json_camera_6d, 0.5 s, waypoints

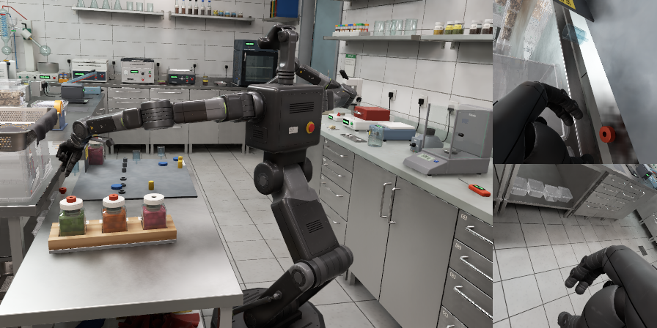R 121 -321 2269, -5 96 26, -84 -18 51, 30, tips 15 25 125, 24 69 126, 6 69 125, -10 40 66, -21 39 60. L -676 27 1657, -40 91 6, 45 25 -86, 44, tips 15 -17 124, 24 -76 126, 6 -76 126, -10 -40 66, -22 -39 60. Base. Camera 585, 5 -96 -26
{"right": {"position": [0.121, -0.321, 2.269], "rotation": [-0.542, 0.197, -0.817, -0.839, -0.183, 0.512], "gripper": 0.030, "thumb": [0.015, 0.025, 0.125], "index": [0.024, 0.069, 0.126], "middle": [0.006, 0.069, 0.125], "ring": [-0.010, 0.040, 0.066], "little": [-0.021, 0.039, 0.060]}, "left": {"position": [-0.676, 0.027, 1.657], "rotation": [0.796, 0.317, 0.515, 0.454, 0.251, -0.855], "gripper": 0.044, "thumb": [0.015, -0.017, 0.124], "index": [0.024, -0.076, 0.126], "middle": [0.006, -0.076, 0.126], "ring": [-0.010, -0.040, 0.066], "little": [-0.022, -0.039, 0.060]}, "base": [0.000, 0.000, 0.000]}

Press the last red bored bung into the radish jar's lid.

{"right": {"position": [0.121, -0.321, 2.269], "rotation": [-0.542, 0.198, -0.817, -0.839, -0.183, 0.512], "gripper": 0.030, "thumb": [0.015, 0.024, 0.125], "index": [0.024, 0.069, 0.126], "middle": [0.006, 0.070, 0.125], "ring": [-0.010, 0.041, 0.065], "little": [-0.021, 0.039, 0.060]}, "left": {"position": [-0.689, 0.067, 1.678], "rotation": [0.794, 0.320, 0.516, 0.454, 0.253, -0.854], "gripper": 0.044, "thumb": [0.014, -0.018, 0.124], "index": [0.024, -0.076, 0.126], "middle": [0.006, -0.076, 0.126], "ring": [-0.010, -0.040, 0.066], "little": [-0.021, -0.039, 0.060]}, "base": [0.000, 0.000, -0.001]}
